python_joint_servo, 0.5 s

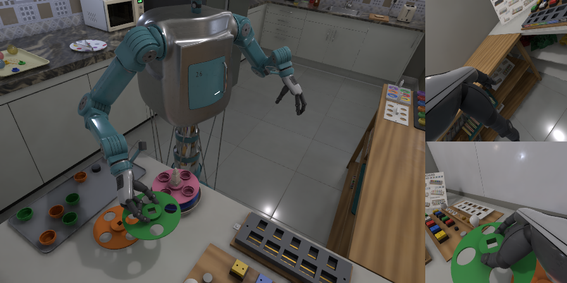R joints -26 31 29 116 36 -42 64, 397 -466 981, 59 41 -69, 57 -82 0, 31, tips 16 16 124, 15 79 125, 6 45 63. L joints 3 44 -3 144 32 -96 36, 360 283 1053, 0 0 -100, -100 0 0, 96, tips 15 12 123, 21 -106 124, 4 -106 125. Torso joints 421. Base. Camera 842 -706 1632, -54 58 -61, 69 72 8
right.servo_j([-0.447, 0.536, 0.501, 2.019, 0.627, -0.728, 1.115])
right.gripper.move(0.031)
right.move_thumb(0.016, 0.016, 0.124)
right.move_index(0.015, 0.079, 0.125)
right.move_middle(0.006, 0.045, 0.063)
left.servo_j([0.060, 0.767, -0.049, 2.511, 0.559, -1.670, 0.624])
left.gripper.move(0.096)
left.move_thumb(0.015, 0.012, 0.123)
left.move_index(0.021, -0.106, 0.124)
left.move_middle(0.004, -0.106, 0.125)
torso.move(0.421)
base.move(0.000, 0.000, 0.000)

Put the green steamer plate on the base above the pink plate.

right.servo_j([-0.753, 0.634, 0.587, 2.333, 0.915, -0.696, 0.975])
right.gripper.move(0.016)
right.move_thumb(0.017, 0.039, 0.119)
right.move_index(0.017, 0.057, 0.121)
